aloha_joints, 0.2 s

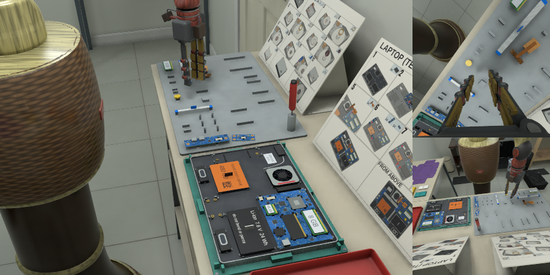R joints -28 16 56 88 -2 19 73, 444 220 928, 0 -1 -100, 67 74 -1, 38. Torso joints 411. Camera 384 -1005 1539, 6 82 -56, 99 -10 -5
[-0.496, 0.282, 0.984, 1.539, -0.036, 0.334, 1.266, 0.29, 0.411]

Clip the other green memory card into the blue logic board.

[-0.622, 0.310, 0.965, 1.507, -0.010, 0.353, 1.621, 0.29, 0.411]
